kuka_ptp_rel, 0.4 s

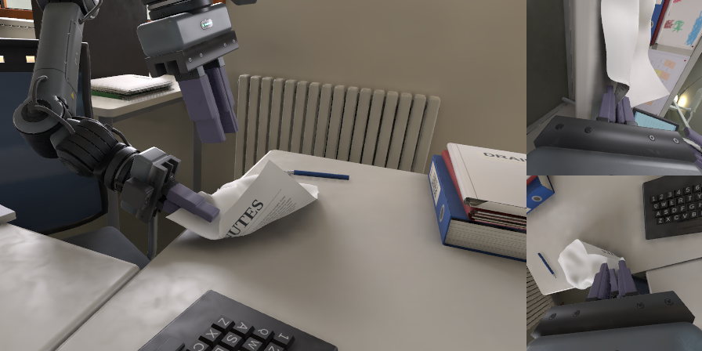R joints 29 25 -40 97 -81 -57 -41, 479 -119 176, 29 12 -95, -27 -94 -21, 18. L joints 8 -8 -73 40 56 -5 -52, 444 -49 22, 94 -10 -34, 34 -4 94, 6. Torso joints 530. Base. Camera 608 -538 291, -16 92 -36, 98 20 7

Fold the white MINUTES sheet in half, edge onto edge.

R: PTP_REL {A1 10.87, A2 -9.46, A3 -17.35, A4 -13.95, A5 2.85, A6 -1.65, A7 22.91}
R: GRIP(27.0)
L: PTP_REL {A1 -0.03, A2 0.07, A3 -0.04, A4 0.19, A5 0.03, A6 -0.08, A7 -0.07}
L: GRIP(3.7)
